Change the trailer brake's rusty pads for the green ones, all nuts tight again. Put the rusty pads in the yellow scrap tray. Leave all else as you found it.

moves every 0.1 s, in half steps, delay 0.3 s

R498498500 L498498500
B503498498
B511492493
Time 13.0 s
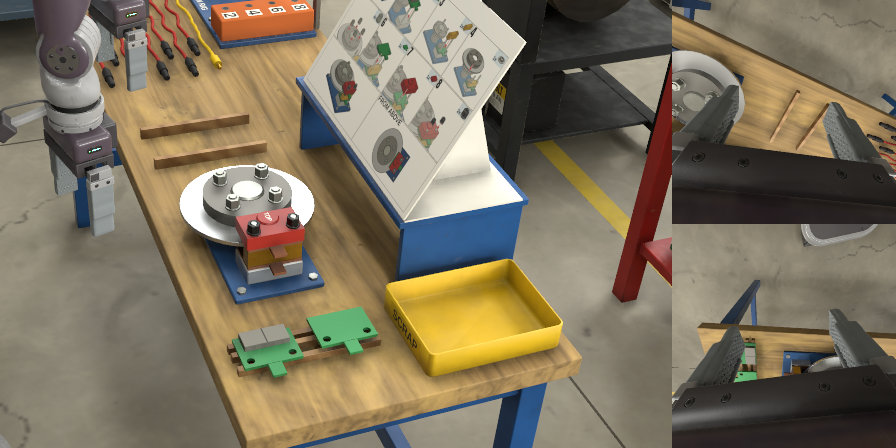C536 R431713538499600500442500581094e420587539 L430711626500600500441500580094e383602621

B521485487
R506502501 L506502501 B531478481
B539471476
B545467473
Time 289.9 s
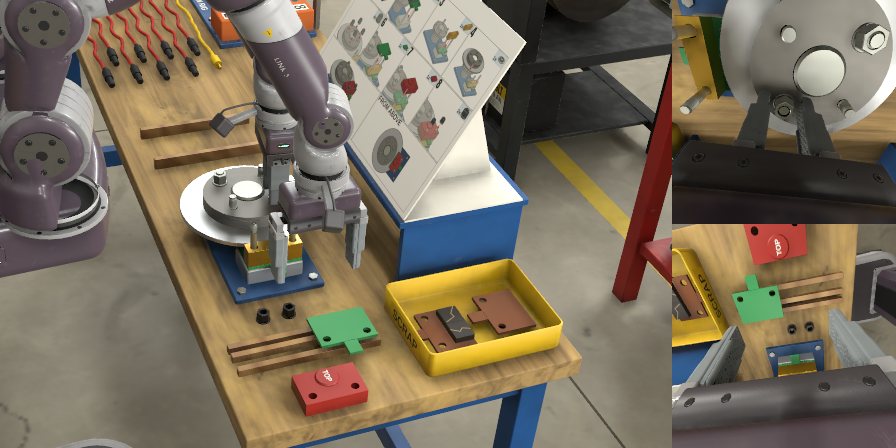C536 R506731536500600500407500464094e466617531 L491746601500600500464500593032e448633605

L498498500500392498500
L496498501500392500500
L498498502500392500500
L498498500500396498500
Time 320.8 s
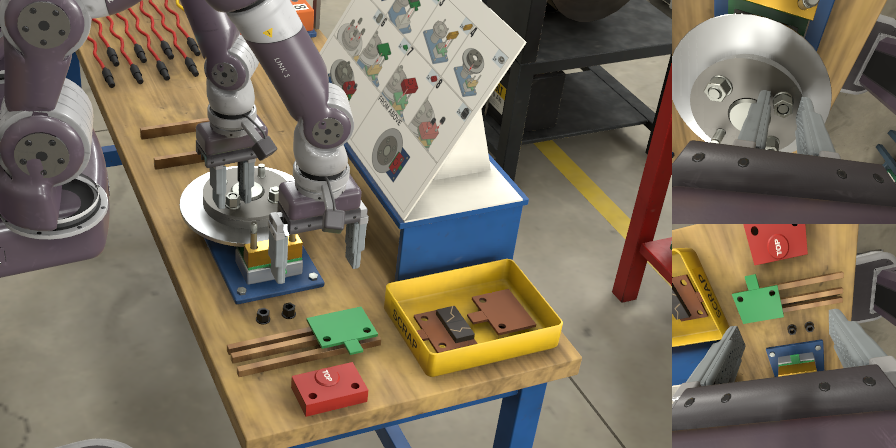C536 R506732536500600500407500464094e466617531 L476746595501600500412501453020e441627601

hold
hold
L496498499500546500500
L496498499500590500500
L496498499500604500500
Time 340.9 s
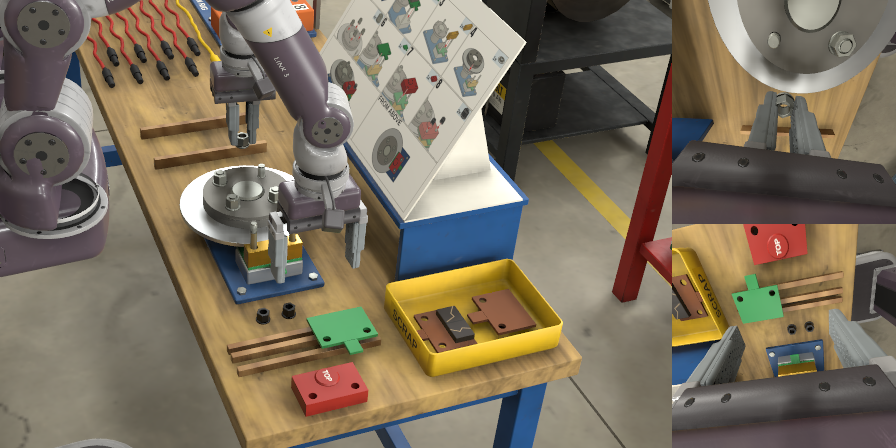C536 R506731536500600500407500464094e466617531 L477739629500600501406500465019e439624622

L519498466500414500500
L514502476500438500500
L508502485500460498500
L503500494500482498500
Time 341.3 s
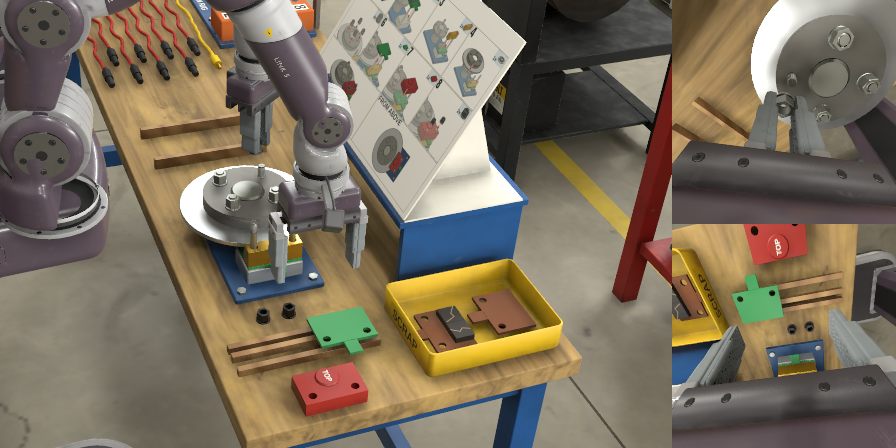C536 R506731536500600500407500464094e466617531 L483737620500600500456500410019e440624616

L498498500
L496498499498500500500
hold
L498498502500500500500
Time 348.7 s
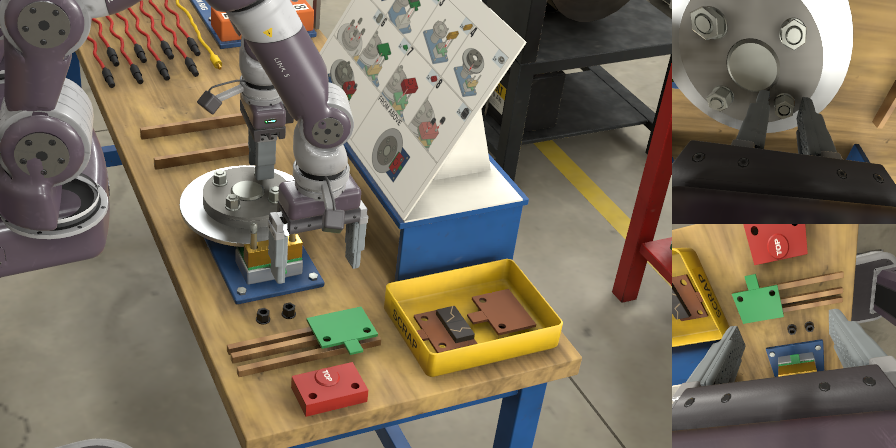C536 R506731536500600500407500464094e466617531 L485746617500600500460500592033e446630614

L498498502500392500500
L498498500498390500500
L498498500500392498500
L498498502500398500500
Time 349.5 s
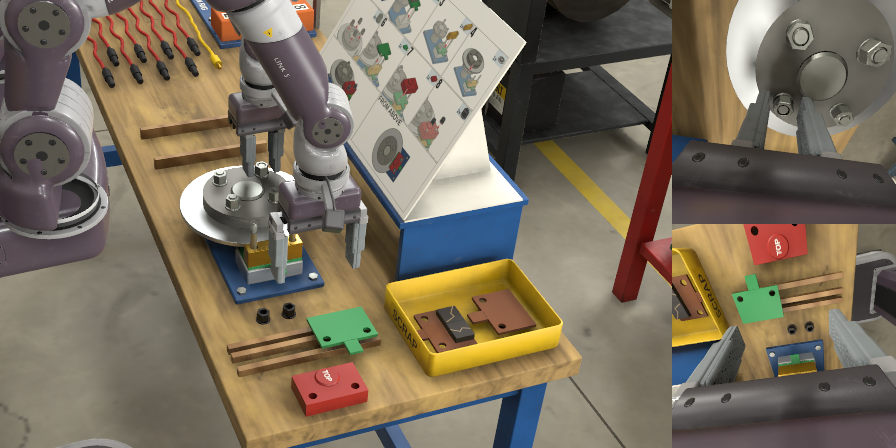C536 R506731536500600500407500464094e466617531 L485745617500600500412500452033e446630614

hold
hold
hold
hold
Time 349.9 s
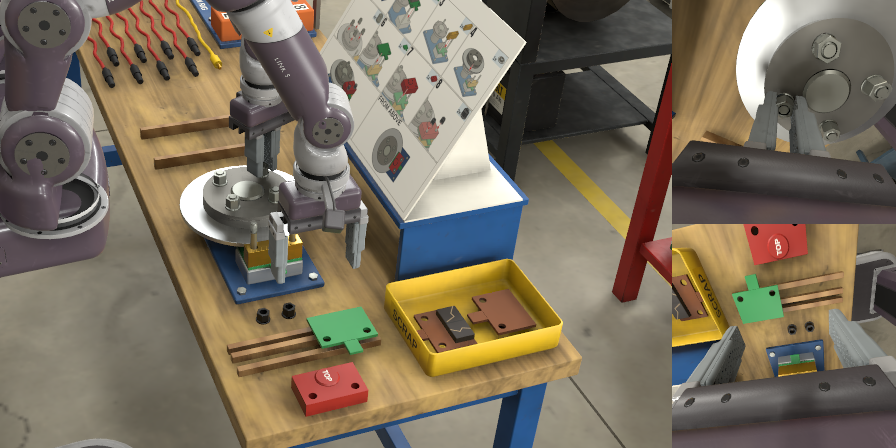C536 R506732536500600500407500464094e466617531 L485745617500600500430500429019e445630614

L496498499500546500500
L496500499500590500500
L496500499500604500500
L496500499500604500500
L498500500500604500500
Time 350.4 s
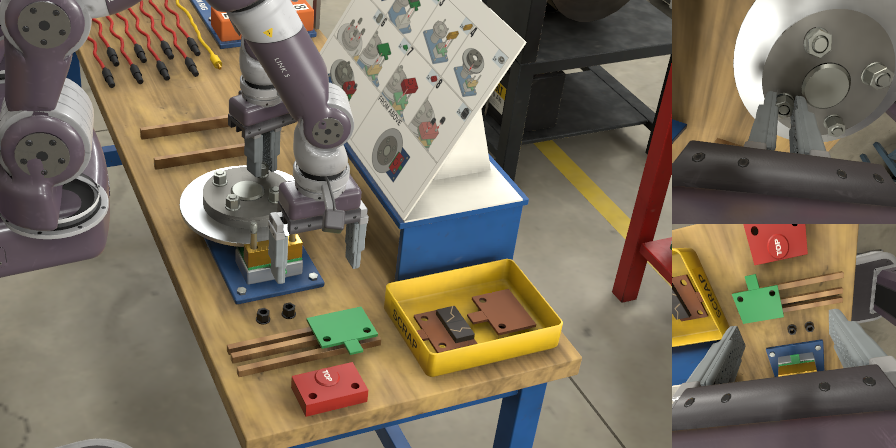C536 R506732536500600500407500464094e466617531 L485745617500600500420500440019e445630614

L498500500500604500500
L498500500500604500500
L498500500500606500500
L498500500500604500500
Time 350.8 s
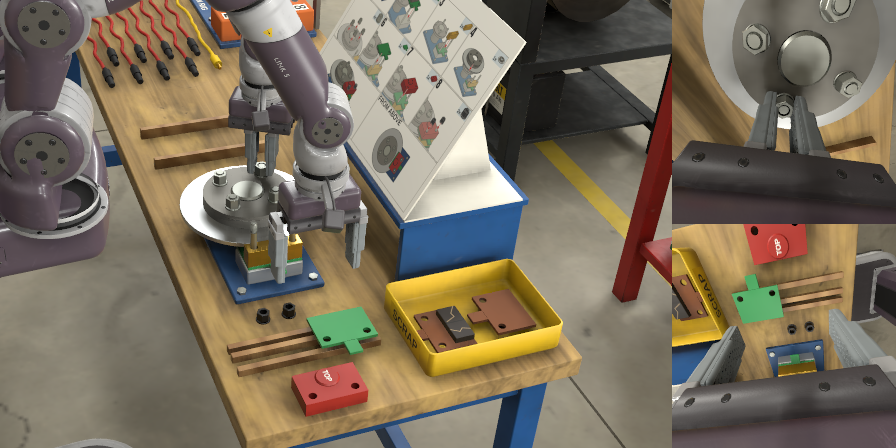C536 R506731536500600500407500464094e466617531 L485745617501600500403501525019e445630614

L498500500500604500500
L498500500500604500500
L498500500500604500500
L498500500500604500500
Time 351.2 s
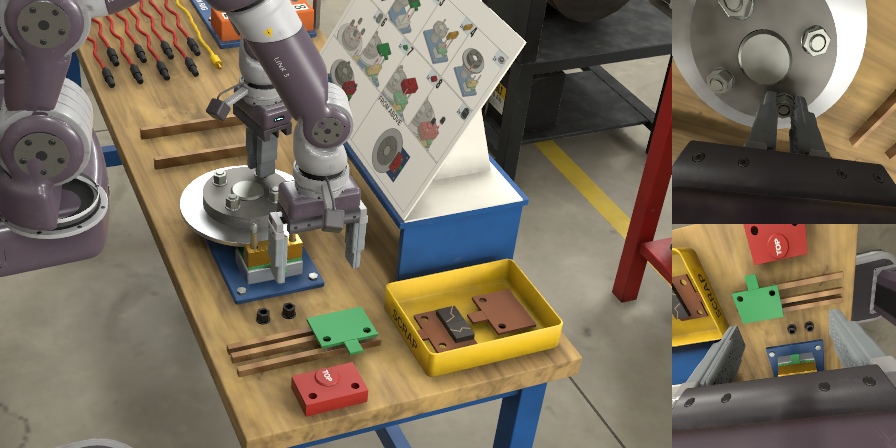C536 R506731536500600500407500464094e466617531 L485745617500600500443501582019e445630614

L498500500500604500500
L498500498500604500500
L498500498500606500500
L498500498500604500500
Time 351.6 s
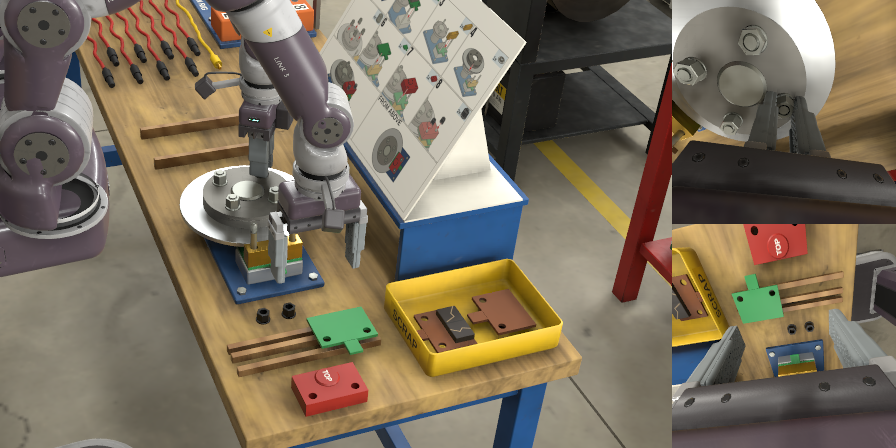C536 R506731536500600500407500464094e466617531 L485746617500600499519501598019e446630615

L498500498500604500500
L498500498500606500500
L498500498500604498500
L498500498500604500500
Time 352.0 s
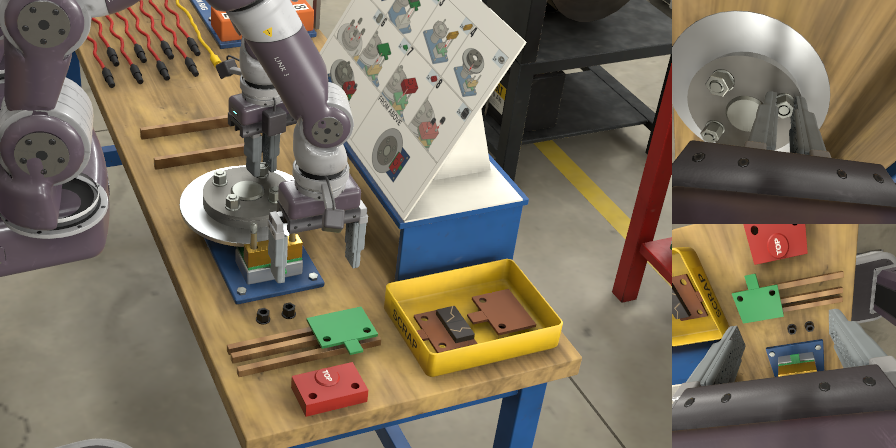C536 R506731536500600500407500464094e466617531 L485746617500600500589500545019e446630615

L496500497500604500500
L496500497500606500500
L496500497500606500500
L496500497500604500500
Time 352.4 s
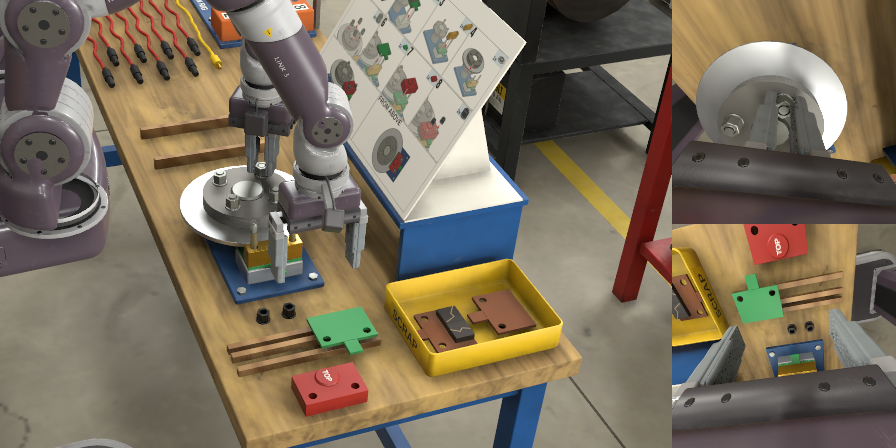C536 R506731536500600500407500464094e466617531 L485746617500600500595500468019e446630614

L496500497500596500514
L496498497500558500500
L498498500500508500500
L498498502500454500500
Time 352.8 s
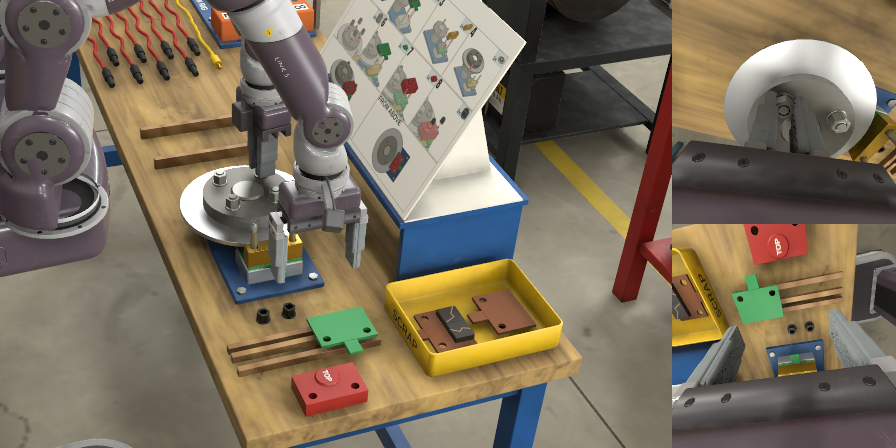C536 R506731536500600500407500464094e466617531 L485746617500600500542500409021e446630614

L498498502500412498500
L498498502500394498500
L498498500500392500500
L498498500500390500500
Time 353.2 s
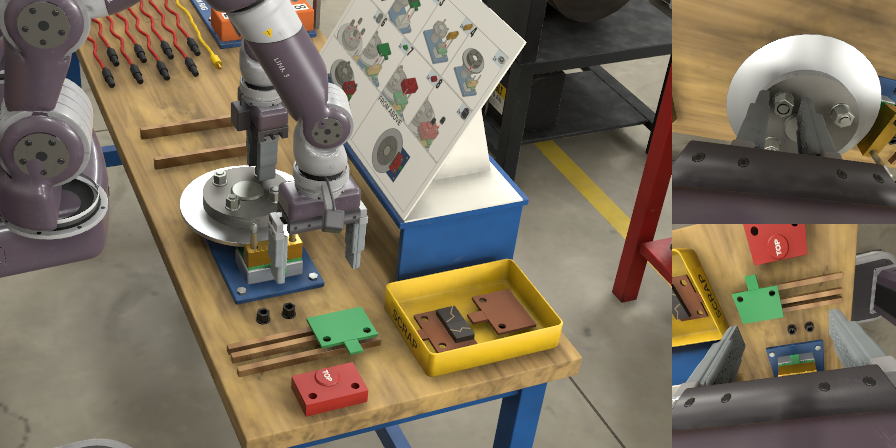C536 R506731536500600500407500464094e466617531 L485746617500600500550500414033e446630614

L498500500500392500500
L498500500500392500500
L498498502500392500500
L498498502500394500500
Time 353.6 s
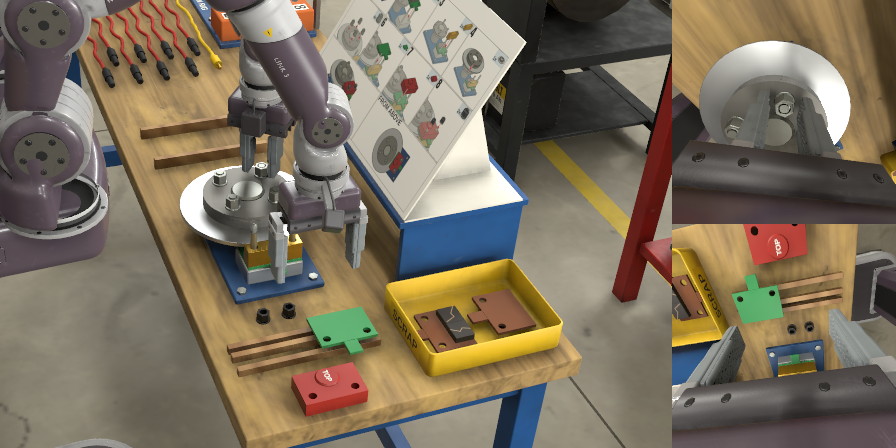C536 R506731536500600500407500464094e466617531 L485746617500600500598500480033e446630614

L498498500500392498500
L498498500500392498500
L498498500498392500500
L498500502498392500500
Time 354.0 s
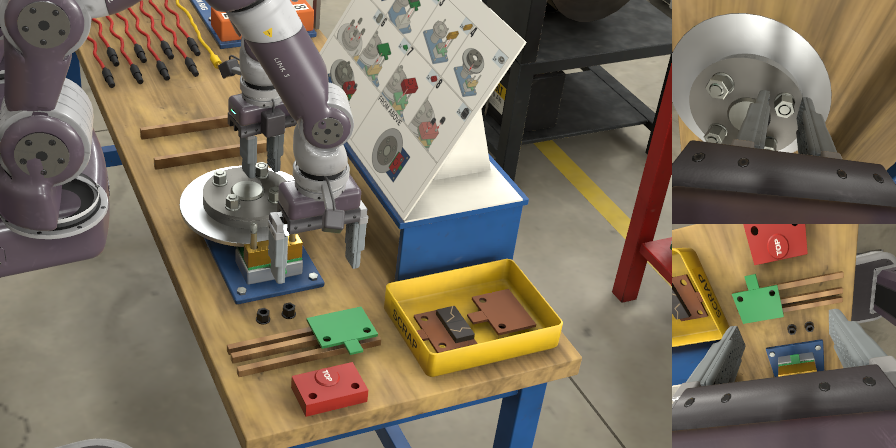C536 R506731536500600500407500464094e466617531 L485746617500600500581500559033e446630614

L498500502500392500500
L498498500500390500500
L498498500500392500500
L498498500500392500500
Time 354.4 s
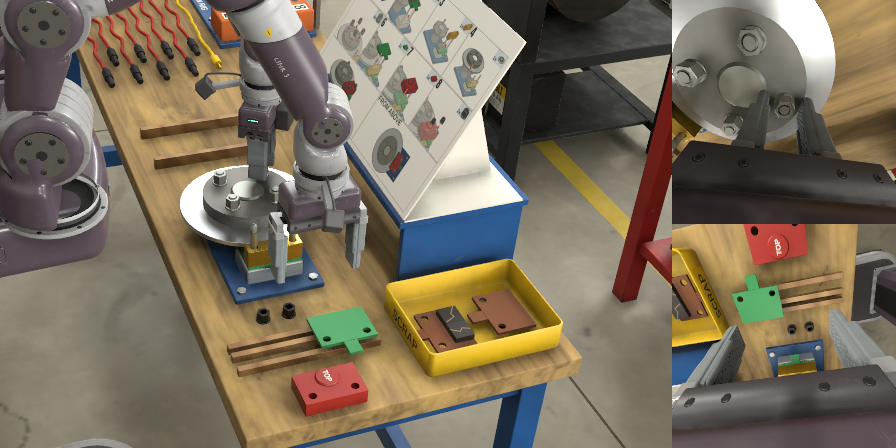C536 R506731536500600500407500464094e466617531 L485746617501600500511500599033e446630614

L498498500500392500500
L498498500500392498500
L498498502500394498500
L496498501498392500500
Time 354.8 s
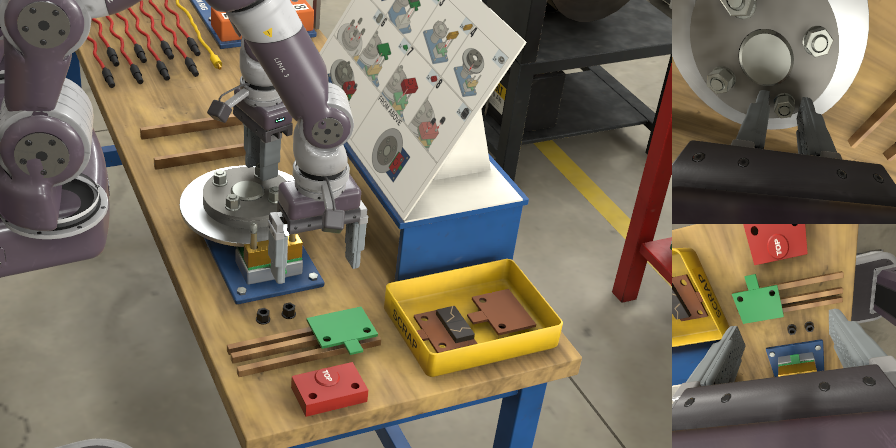C536 R506731536500600500407500464094e466617531 L485746617500600500433500574033e446630614

L498498500498392500500
L498500500500394500500
L498500500500396500500
L498498500500416498500
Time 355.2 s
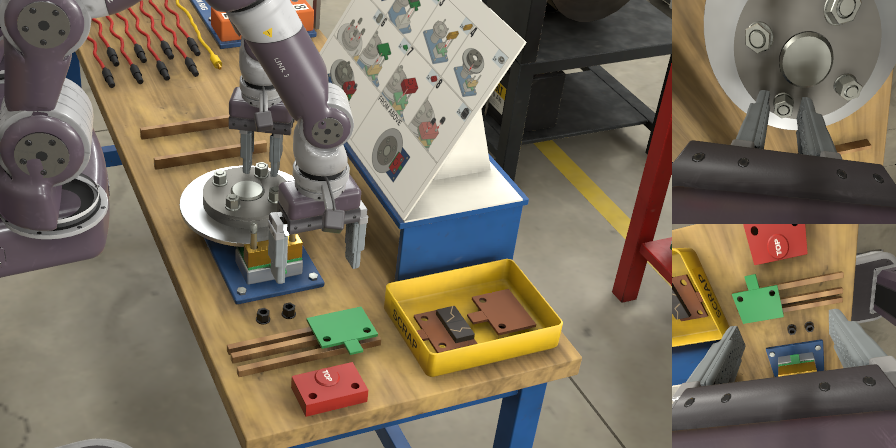C536 R506731536500600500407500464094e466617531 L485746617500600500400500500033e446630614

L498498500500444498468
L498498500500470500500
L498498502500488500500
hold
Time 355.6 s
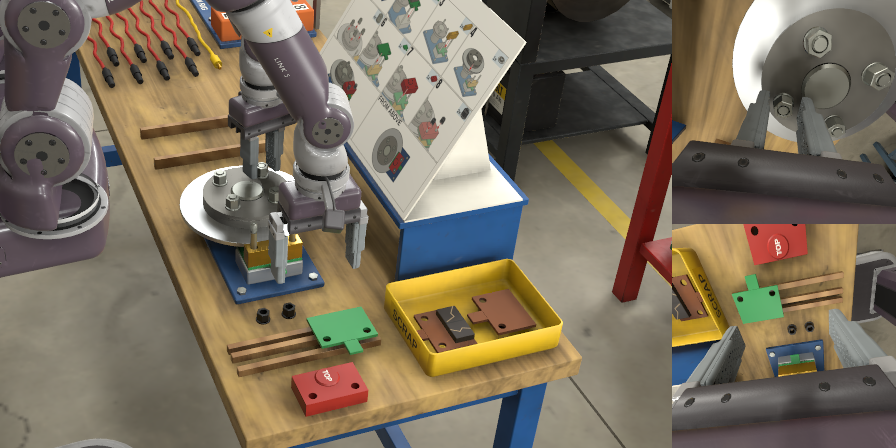C536 R506732536500600500407500464094e466617531 L485746617500600500420500440033e446630614

hold
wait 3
L496498501500546500500
L496498501500590500500
L496498501500604500500
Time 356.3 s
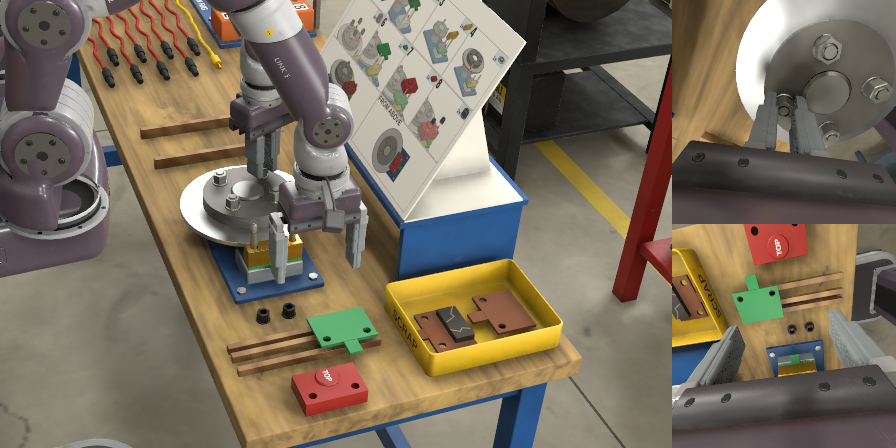C536 R506732536500600500407500464094e466617531 L485746617501600500430500429019e446630614

L496498501500606500500
L496498501500606500500
L498498502500606500500
L498498502502606500500
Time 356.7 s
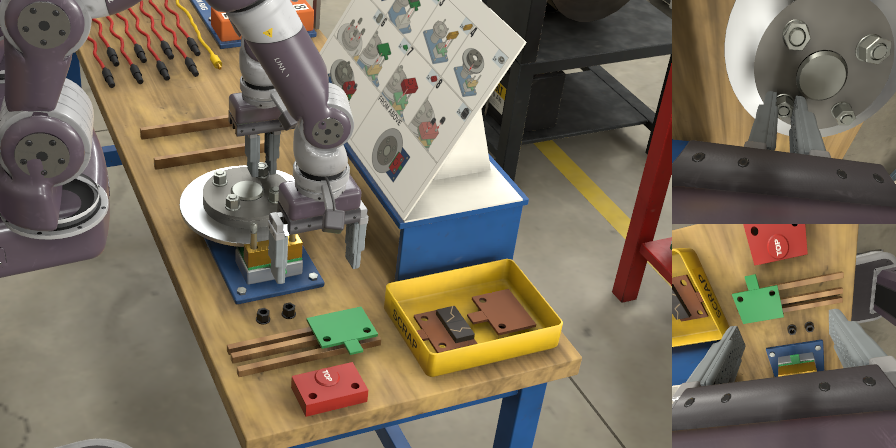C536 R506732536500600500407500464094e466617531 L485746617501600500403500475019e446630614

L498498502502604500500
L498498502500604500500
L500498500500604500500
L500498500500606500500
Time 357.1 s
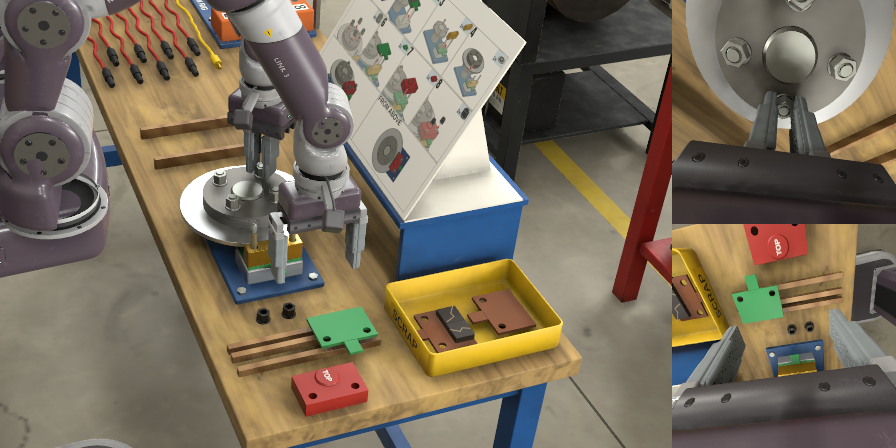C536 R506731536500600500407500464094e466617531 L485746617500600500415500553019e446630614

L500498500500604500500
L500498500500604500500
L500498500500604500500
L500498498500604500500
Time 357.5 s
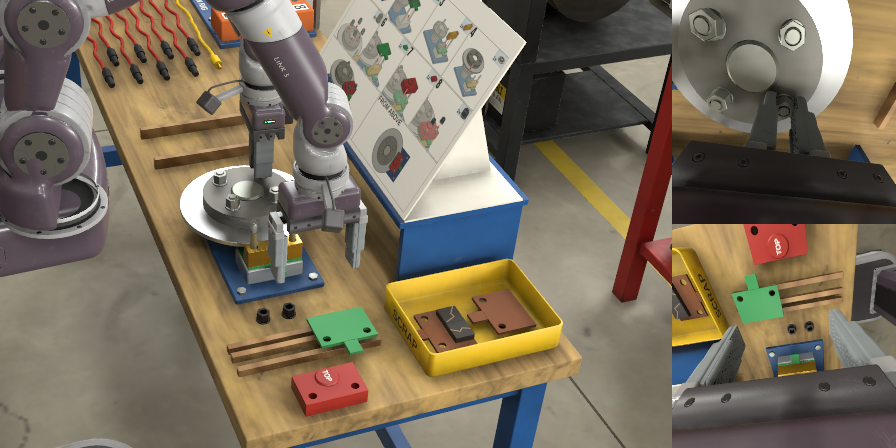C536 R506731536500600500407500464094e466617531 L485746617500600500480500598019e446630614

L500498498500604500500
L498498498500604500500
L498498498500604500500
L498498498500604500500
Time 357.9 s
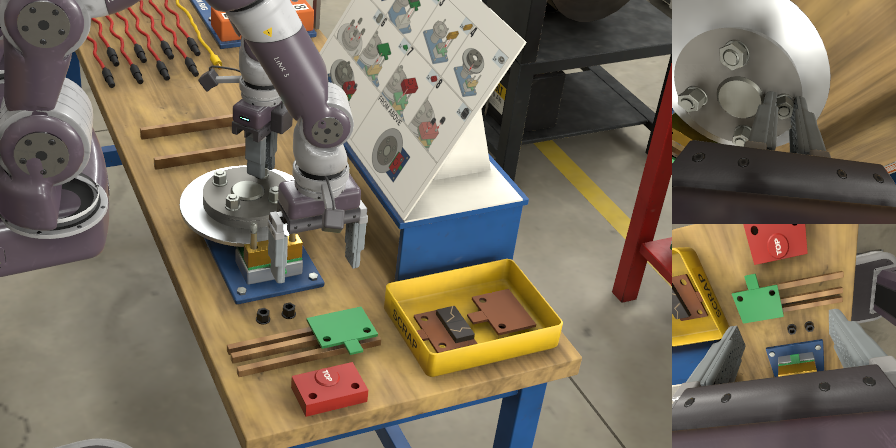C536 R506731536500600500407500464094e466617531 L485746617500600500556500583019e446631615

L499498496500604500500
L499498496500606500500
L497498495500604500500
L497498495500604500500
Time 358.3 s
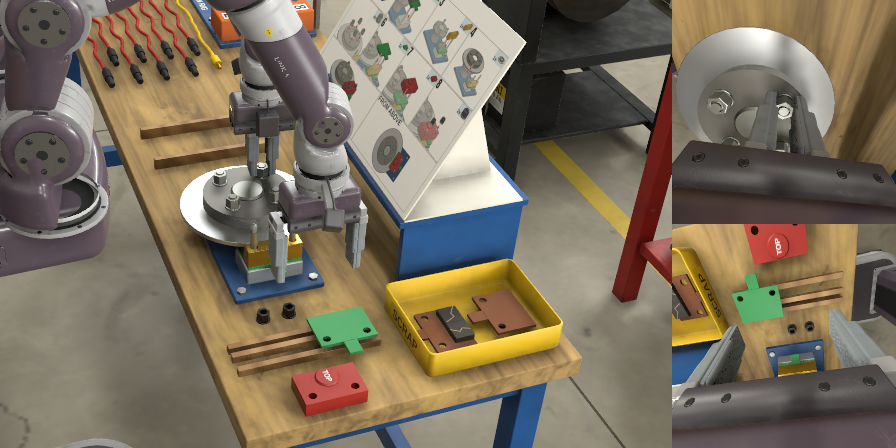C536 R506731536500600500407500464094e466617531 L485746617500600500599500517019e446631615

L496498497500604500500
L496498497500604500500
L496498497500598500513
L494498497500558500500
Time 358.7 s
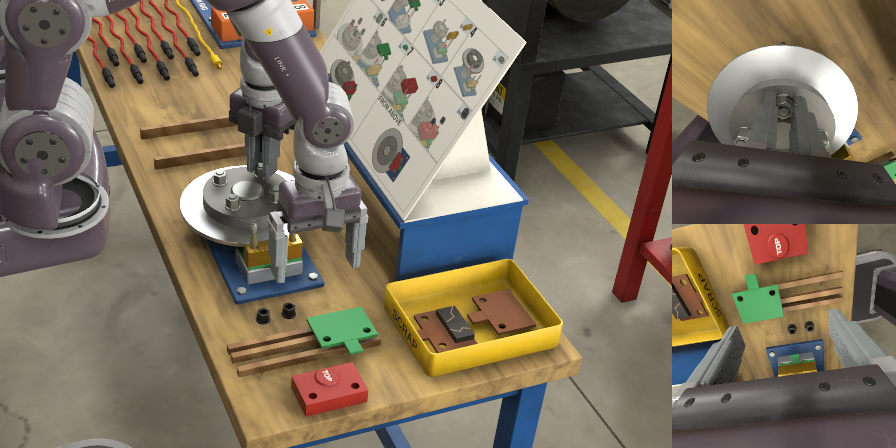C536 R506731536500600500407500464094e466617531 L485746617500600500580500440019e446631614

L496498499500508500500
L498498500500456500500
L500500500500414500500
L498500502500396500500
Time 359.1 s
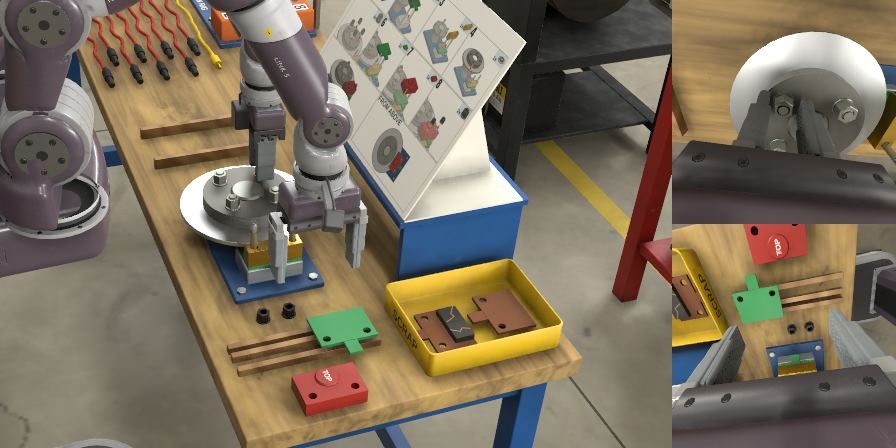C536 R506731536500600500407500464094e466617531 L485746617500600500528500404032e446630614

L498498502500394500500
L498498500500396500500
L498498500500396498500
L496498499500394500500
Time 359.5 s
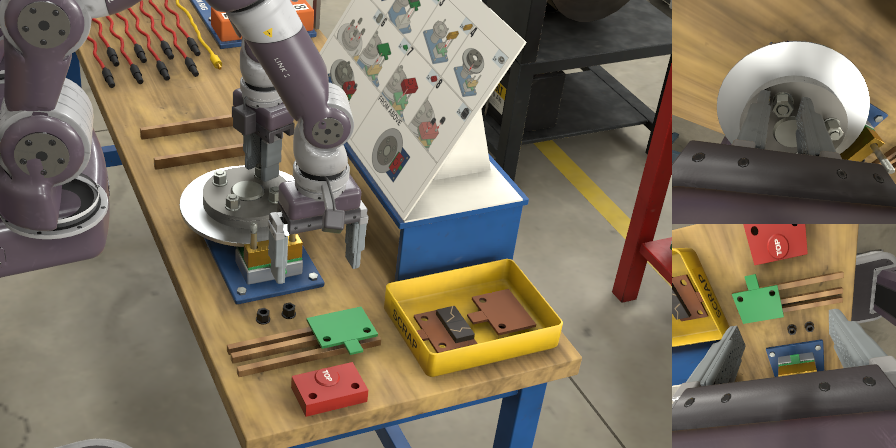C536 R506732536500600500407500464094e466617531 L485746617500600500573500432032e446631614

L498498500500394500500
L498498502500396500500
L498498502500396500500
L498498500500394500500
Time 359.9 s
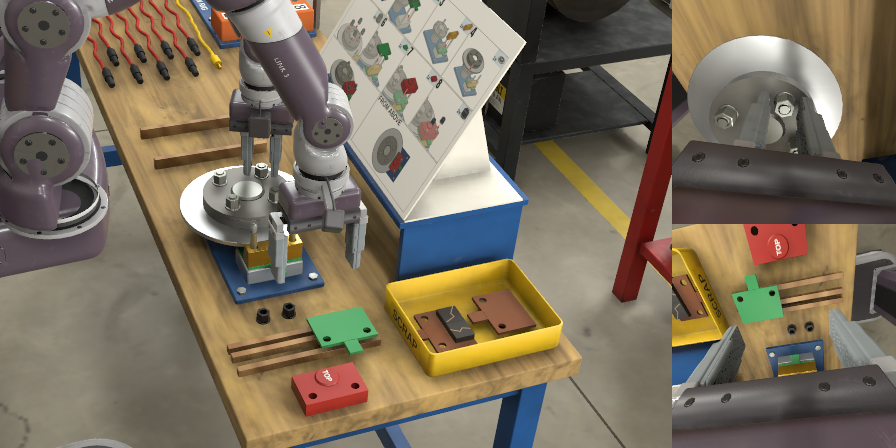C536 R506731536500600500407500464094e466617531 L485746617500600500600500507032e446631614

L498500500500394500500
L498500500500394500500
L498498502500394500500
L498498502500394498500
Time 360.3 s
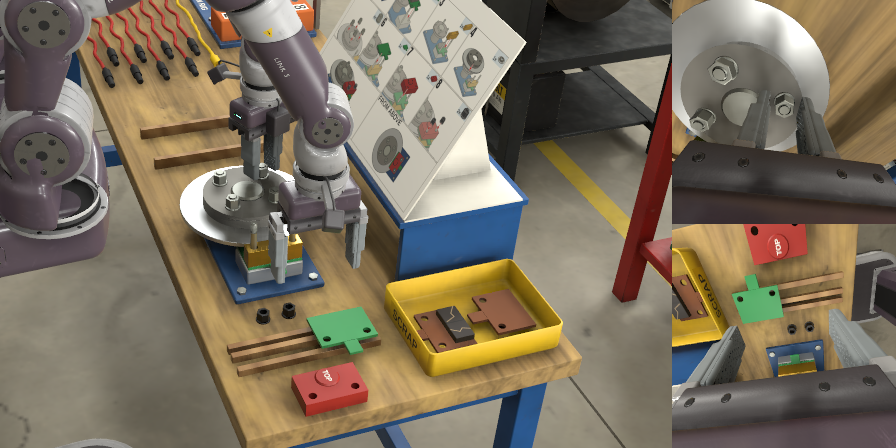C536 R506731536500600500407500464094e466617531 L485746617500600500571500570032e446631614

L498498500500396498500
L496498499498396500500
L498498500498394500500
L498498500500394500500
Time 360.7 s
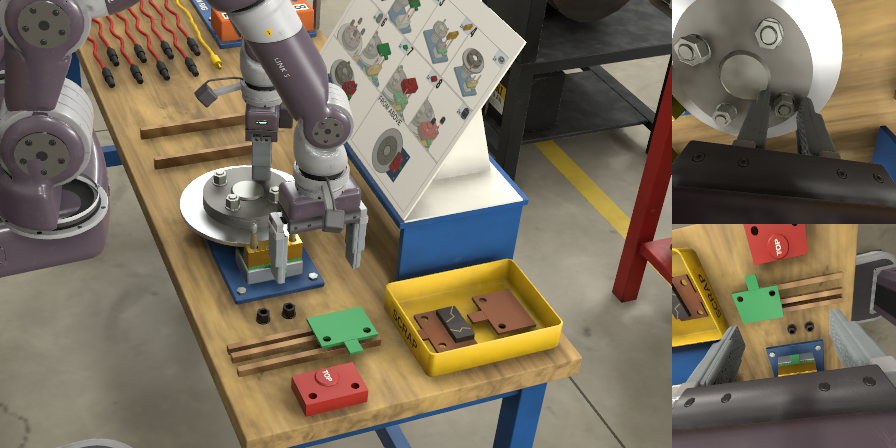C536 R506731536500600500407500464094e466617531 L485746617500600500487500599032e446631614

L498498500500400500500
L498498502500430500500
L498498502500462500469
L498500500500484498500
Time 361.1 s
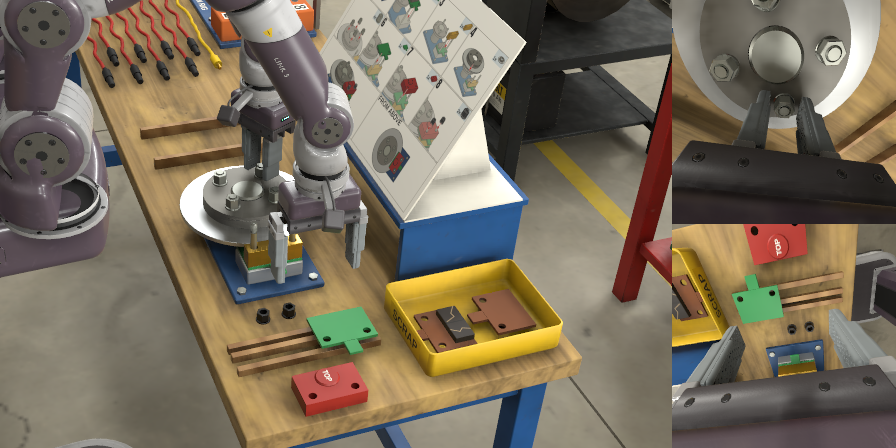C536 R506731536500600500407500464094e466617531 L485746617500600500419500559032e446631614

L498500500500494498500
L498498500500498500500
hold
hold
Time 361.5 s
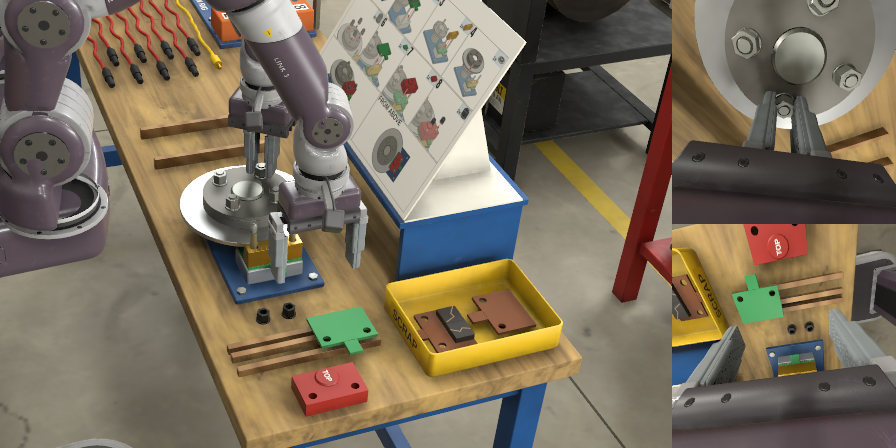C536 R506731536500600500407500464094e466617531 L485746617500600500404500527019e446631614

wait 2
L498498500500546500500
L498500500500592500500
L498500500500606500500
L498500500500606500500
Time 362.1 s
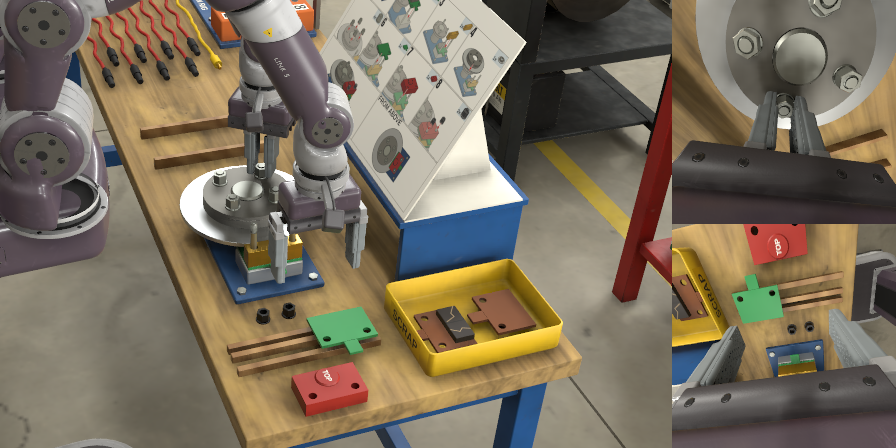C536 R506731536500600500407500464094e466617531 L485746617501600500405501531019e446631614

L498500500500608500500
L498500500500608500500
L498500500500606500500
L498500500502608500500
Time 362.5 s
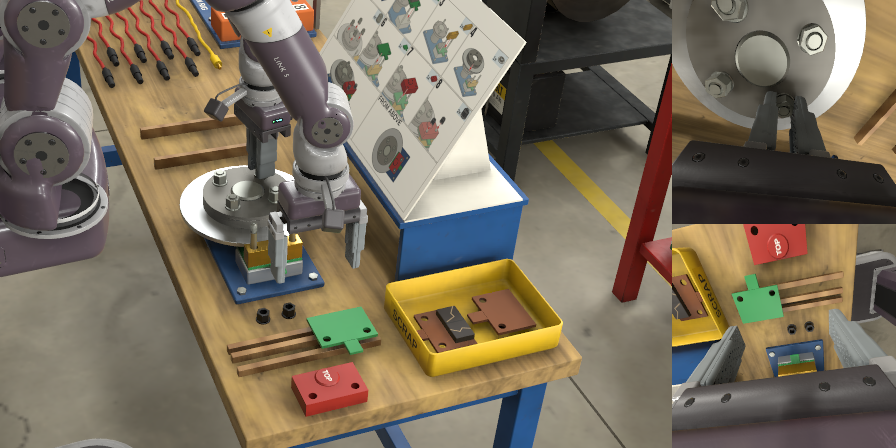C536 R506731536500600500407500464094e466617531 L485746617501600500447501585019e446631614

L498500500502608500500
L498500498500608500500
L498500498500608500500
L498500498500600500500
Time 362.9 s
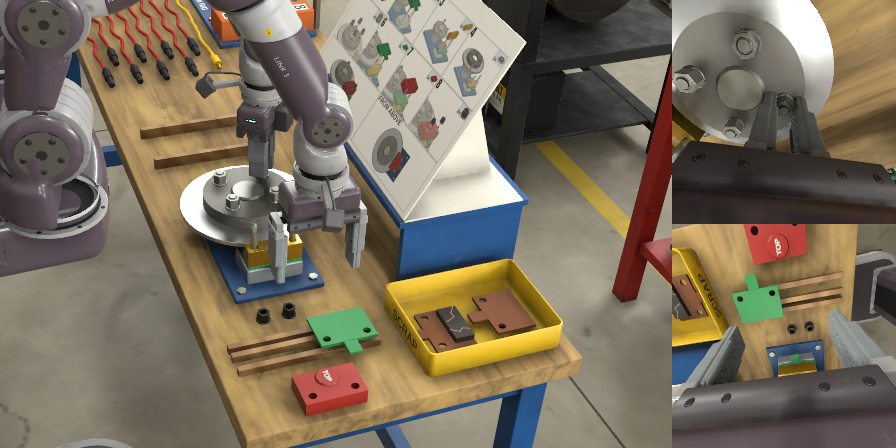C536 R506731536500600500407500464094e466617531 L485746617501600500537500593019e446631615

L498498498500574500500
L498498498500546500500
L498498498500532500500
L498498498500530500500
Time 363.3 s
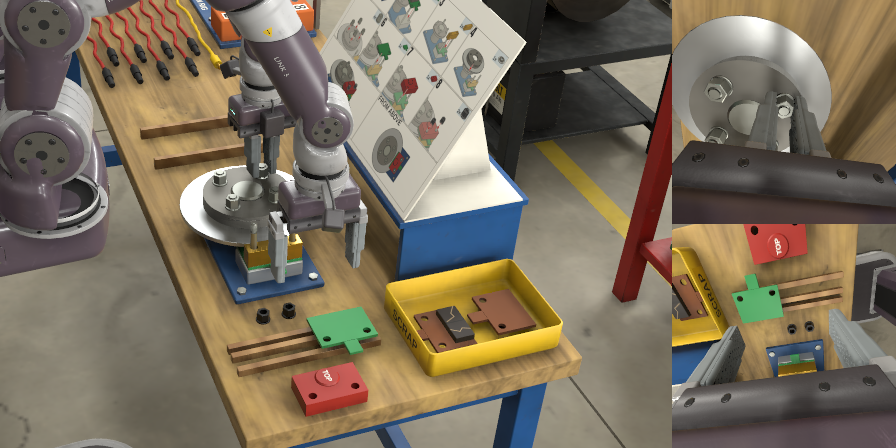C536 R506731536500600500407500464094e466617531 L485746617500600500591500541019e446631615

L498498498500532500500
L498498498500530500500
L498498498500522500500
L498498500500500500500
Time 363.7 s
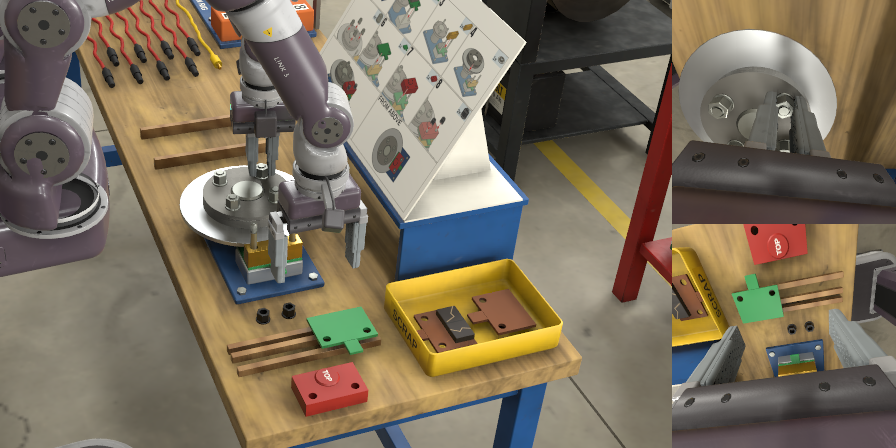C536 R506731536500600500407500464094e466617531 L485746617500600500599500515019e446631615

hold
hold
hold
hold
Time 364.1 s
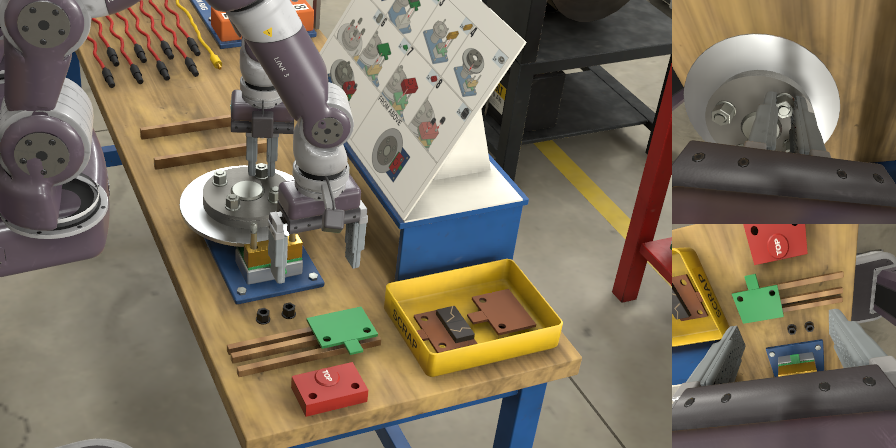C536 R506731536500600500407500464094e466617531 L485746617500600500600500506019e446631615

L498498500500498500513
L498498500500496500500
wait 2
L498498500500498500500
hold
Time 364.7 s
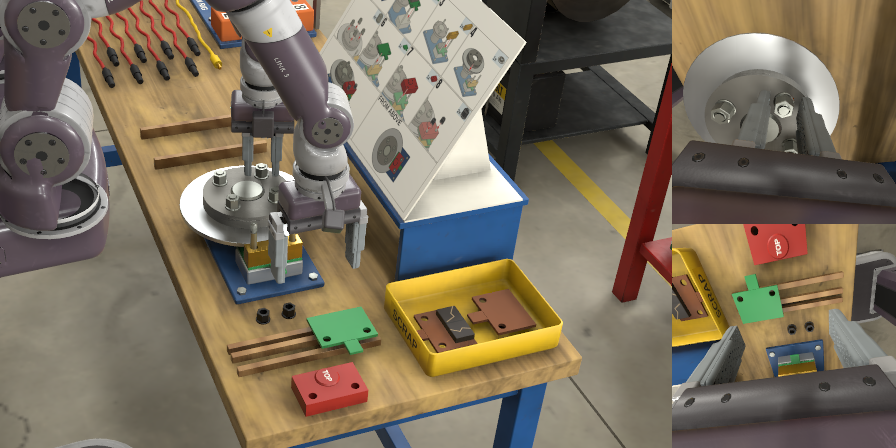C536 R506731536500600500407500464094e466617531 L485746617500600500600500508032e446631615

hold
R503506507 L498486502
R510518514 L493470503500496500500
R519534523 L482450510500474500500
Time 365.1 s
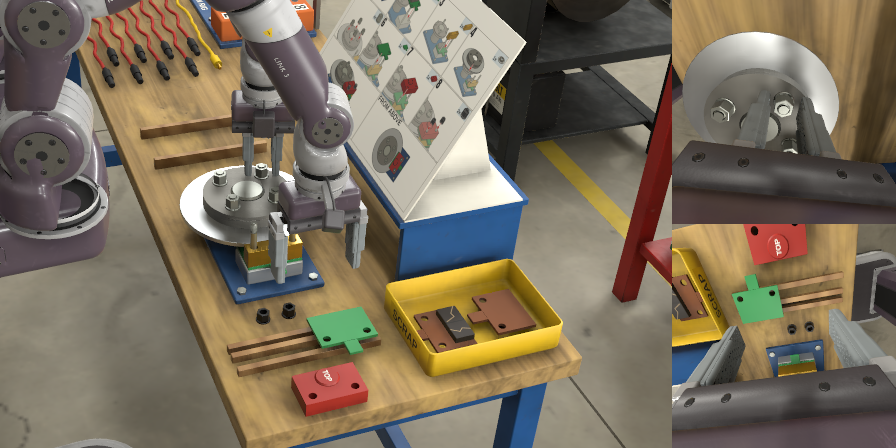C536 R506731536500600500407500464094e466617531 L485746617500600500600500509032e446631614

R528546532 L467436519500450500500
R531552537 L443440534500428500500
R531552537500498498500 L423450545500412500500
R522538529 L414460550500408500500
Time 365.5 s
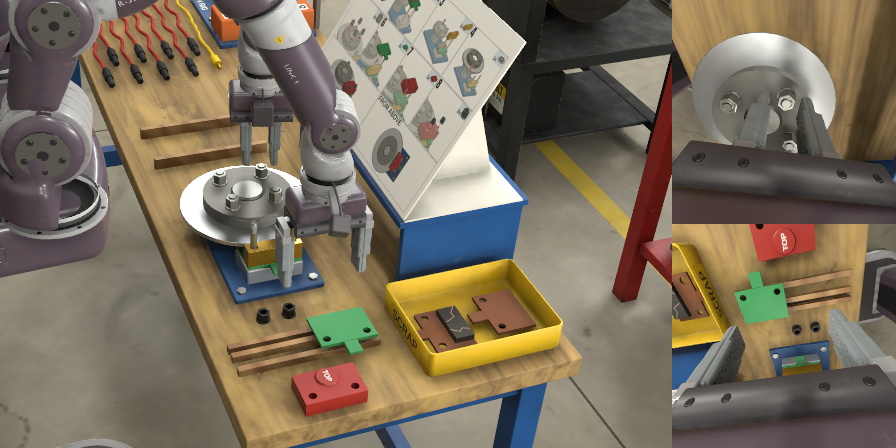C536 R509736539499600500407499464094e470621533 L484740618500600500598500518032e442626615

R514522518 L410468552500408502500
R505508507 L416474549500414502500
L423480543502422502500
L443486532501442504500
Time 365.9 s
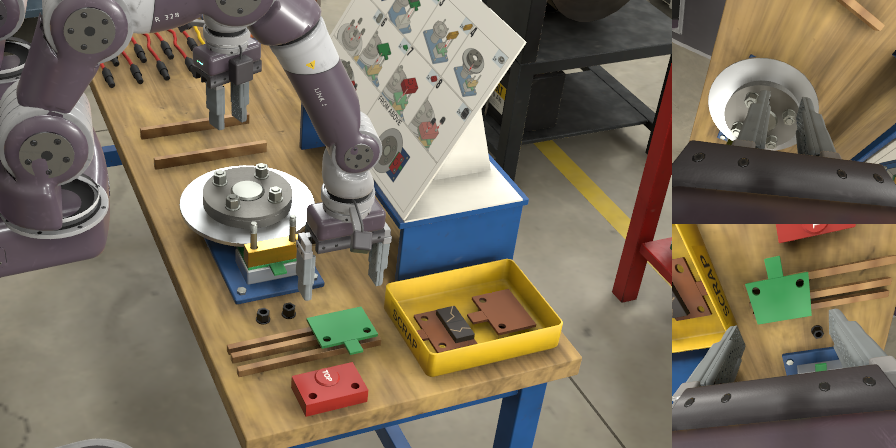C536 R515747546499600500407499463094e479631538 L469728627502600500570499571032e428614619

L465492519499466504500
L482496510500484502500
hold
hold
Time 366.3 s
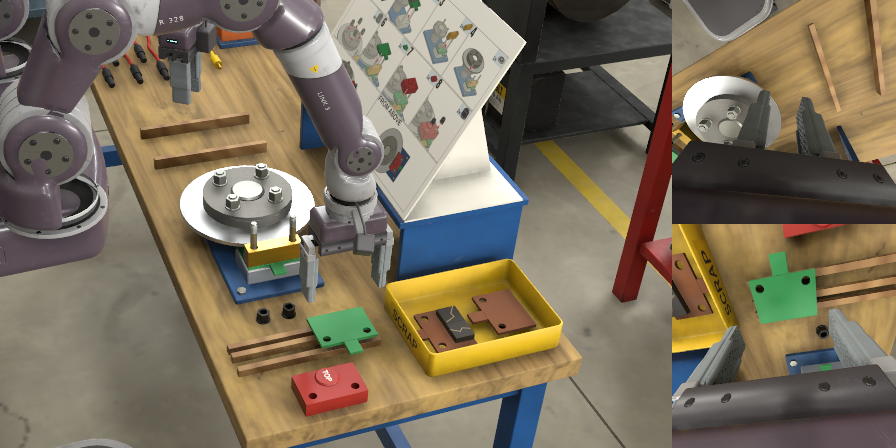C536 R516748547500600500407500463094e480632539 L453724636501600500521500598032e416609622

R498498500
R498500500
R498506498
R497516495
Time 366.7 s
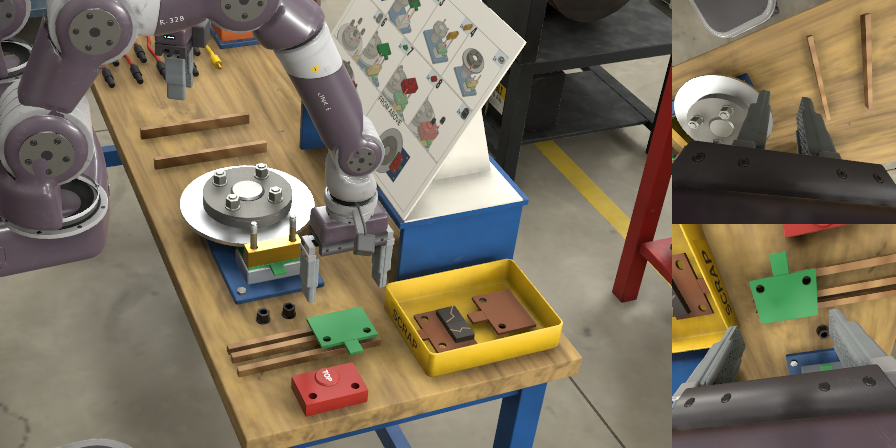C536 R516748547500600500407500463094e480632539 L451724637500600500514500599032e415608623

R495534493500502500500
R493546493
R497550495
R498546498
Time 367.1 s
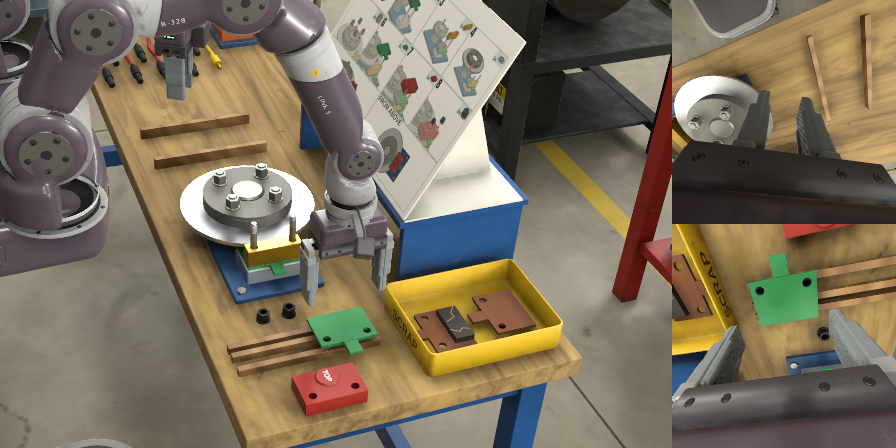C536 R516750547500600500407500463094e481633539 L451724637500600500514500599032e415608623

R498534498
R496520499
R496510499
hold
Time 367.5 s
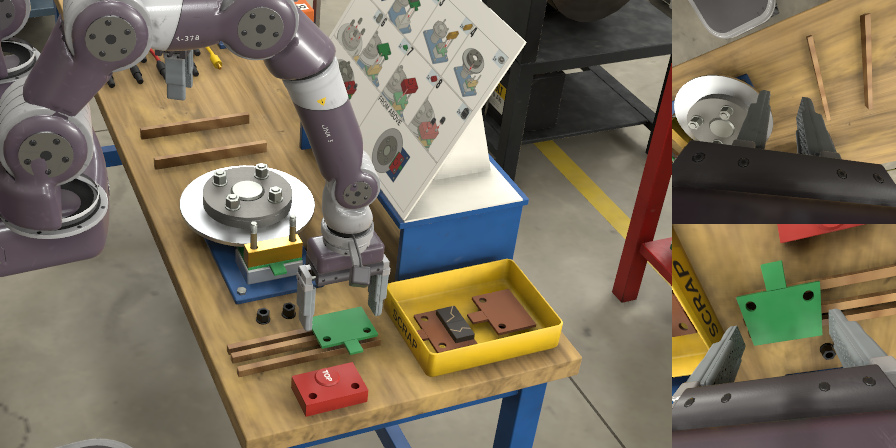C536 R515760546499600500407499464094e485641539 L451724637500600500514500599032e415608623

R500500500
R500498500500500500460
R498498500500500500460
R498498500500500500460
